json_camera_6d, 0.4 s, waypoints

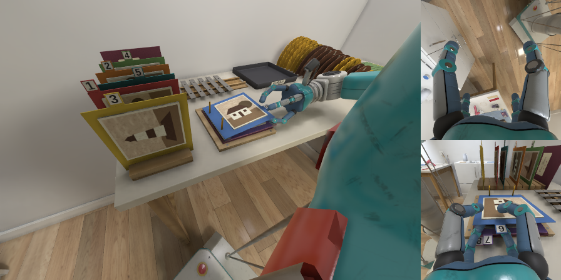R 153 -85 386, -93 35 -14, -16 -2 99, 36, tips 0 -26 123, 24 0 122, 0 24 123, -24 0 122. L -519 90 -226, 0 70 71, 71 -50 50, 126, tips 0 73 123, 73 0 123, 0 -73 123, -73 0 123. Base. Head -45 46. Camera 248, 0 -70 -72
{"right": {"position": [0.153, -0.085, 0.386], "rotation": [-0.340, -0.937, -0.078, -0.161, -0.023, 0.987], "gripper": 0.036, "thumb": [0.000, -0.026, 0.123], "index": [0.024, 0.000, 0.122], "middle": [0.000, 0.024, 0.123], "ring": [-0.024, 0.000, 0.122]}, "left": {"position": [-0.519, 0.090, -0.226], "rotation": [-0.709, -0.505, 0.492, 0.705, -0.504, 0.499], "gripper": 0.126, "thumb": [0.000, 0.073, 0.123], "index": [0.073, 0.000, 0.123], "middle": [0.000, -0.073, 0.123], "ring": [-0.073, 0.000, 0.123]}, "base": [0.000, 0.000, 0.000], "head": [-0.786, 0.801]}

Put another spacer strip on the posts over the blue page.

{"right": {"position": [0.154, -0.086, 0.387], "rotation": [-0.340, -0.937, -0.077, -0.161, -0.023, 0.987], "gripper": 0.040, "thumb": [0.000, -0.027, 0.123], "index": [0.027, 0.000, 0.123], "middle": [0.000, 0.027, 0.124], "ring": [-0.027, 0.000, 0.123]}, "left": {"position": [-0.519, 0.090, -0.226], "rotation": [-0.709, -0.505, 0.492, 0.705, -0.504, 0.499], "gripper": 0.126, "thumb": [0.000, 0.073, 0.123], "index": [0.073, 0.000, 0.123], "middle": [0.000, -0.073, 0.123], "ring": [-0.073, 0.000, 0.123]}, "base": [0.000, 0.000, 0.000], "head": [-0.784, 0.801]}
